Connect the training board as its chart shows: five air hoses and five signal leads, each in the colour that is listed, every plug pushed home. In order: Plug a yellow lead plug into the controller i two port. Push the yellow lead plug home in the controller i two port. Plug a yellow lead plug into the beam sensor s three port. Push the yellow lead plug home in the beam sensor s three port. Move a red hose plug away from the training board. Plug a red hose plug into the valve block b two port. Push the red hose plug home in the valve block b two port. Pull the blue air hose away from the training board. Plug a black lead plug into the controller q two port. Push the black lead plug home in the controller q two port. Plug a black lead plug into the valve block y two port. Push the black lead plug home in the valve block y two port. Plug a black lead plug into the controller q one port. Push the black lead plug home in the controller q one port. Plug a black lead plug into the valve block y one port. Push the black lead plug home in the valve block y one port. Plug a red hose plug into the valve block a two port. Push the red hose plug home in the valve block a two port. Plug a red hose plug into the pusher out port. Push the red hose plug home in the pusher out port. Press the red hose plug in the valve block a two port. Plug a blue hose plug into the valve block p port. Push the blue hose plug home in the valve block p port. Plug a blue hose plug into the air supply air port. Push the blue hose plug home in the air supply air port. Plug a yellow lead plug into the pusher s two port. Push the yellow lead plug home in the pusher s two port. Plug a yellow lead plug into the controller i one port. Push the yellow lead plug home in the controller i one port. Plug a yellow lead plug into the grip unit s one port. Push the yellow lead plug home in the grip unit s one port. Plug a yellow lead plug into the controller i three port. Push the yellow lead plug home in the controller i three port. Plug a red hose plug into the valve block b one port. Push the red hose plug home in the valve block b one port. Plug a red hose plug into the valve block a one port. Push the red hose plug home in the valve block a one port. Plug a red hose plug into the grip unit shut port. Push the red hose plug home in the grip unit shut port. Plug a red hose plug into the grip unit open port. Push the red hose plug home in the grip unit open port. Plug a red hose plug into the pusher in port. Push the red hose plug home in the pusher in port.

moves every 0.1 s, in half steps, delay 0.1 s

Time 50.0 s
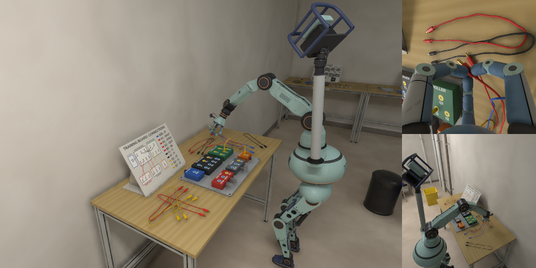C523 R520688689452586482576551541009t500490631i512505633m487505633e606583659

R499462445533470478500i495499497m505499498
R500470437533470476500i495498497m505499497
R499476433533472476500
R499484429533476476500
R500488423533476476500i496499497
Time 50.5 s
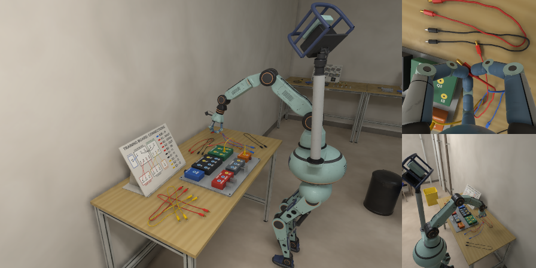C523 R520679673475597502566515574008t500491631i512505633m487505633e604573641

R501494419533476476500m504500498
R502498413536476475500t500499500
R500500407538478473500i496500498
R500500407540478475500
R501502405540476475500i495499497
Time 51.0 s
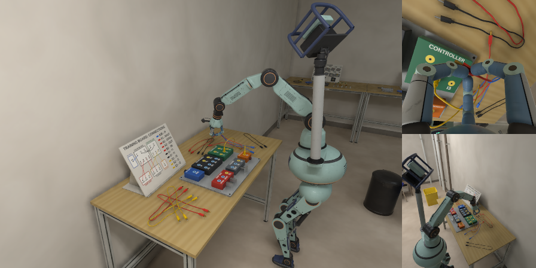C523 R521678651493595531547476585008t500490631i512505633m487505633e599573622

R503502402540476475500t500501500i495498497m505499497
R504504398540476475500t500498502i501501501m500501501
R503504402537474477500
R503512404538470475500m498501502
R504520414535470477500
